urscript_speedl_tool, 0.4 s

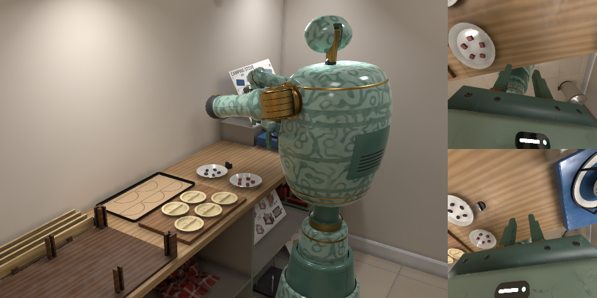R 152 666 2028, 0 100 0, 69 1 73, 26. L 215 714 1838, 0 100 0, 85 0 52, 43. Base. Camera 1706, 0 37 93, 100 0 0

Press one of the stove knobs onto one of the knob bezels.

speedl(in_tool([0.000, -0.001, 0.000, 0.00, 0.00, 0.00]), a=5) # right
rq_move(194) # right
speedl(in_tool([0.000, 0.000, 0.000, 0.00, 0.00, 0.00]), a=5) # left
rq_move(154) # left
set_base([-0.063, 0.164, -0.004])
